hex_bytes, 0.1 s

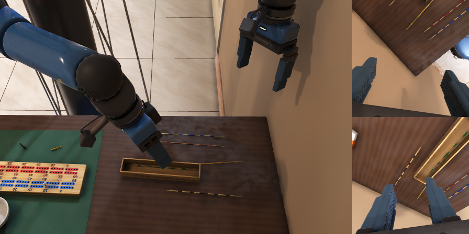R -37 600 363, 40 91 -11, -51 32 80, 44. L 180 507 509, -3 98 -20, -59 14 80, 94. Camera 753, 0 79 61, 100 0 0

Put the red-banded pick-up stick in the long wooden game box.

7AC88D84181E7C28C5878800800800800800800000
